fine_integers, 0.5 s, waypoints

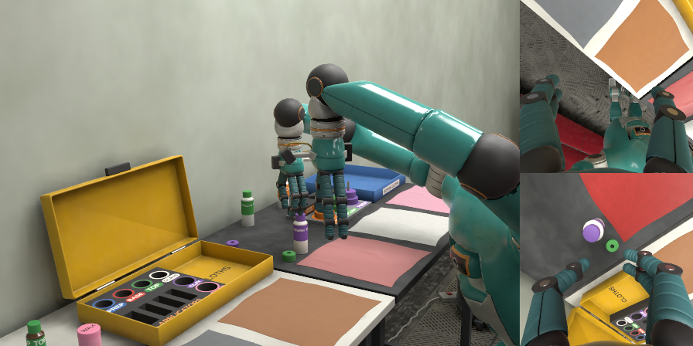R 512 -221 135, 0 0 -100, -29 96 0, 47, tips 0 -33 146, 12 32 146, -12 32 146. L 502 208 246, 0 0 -100, 0 -100 0, 126, tips 0 75 145, 12 -74 147, -12 -74 147. Base. Camera 708 1255 597, -8 -97 -24, -100 9 -3
51207,-22093,13524,-4605,31044,-3,4725,0,-3252,14573,1151,3170,14649,-1152,3195,14648,50225,20796,24625,-31413,-9,7,12610,0,7514,14545,1152,-7405,14655,-1152,-7406,14655,0,0,0

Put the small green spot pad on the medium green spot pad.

52007,-20262,8125,-4606,31009,30,4744,0,-3275,14575,1151,3197,14650,-1152,3222,14650,50210,20786,24655,-31422,-10,2,12610,0,7514,14544,1152,-7405,14655,-1151,-7406,14655,-11,-5,0
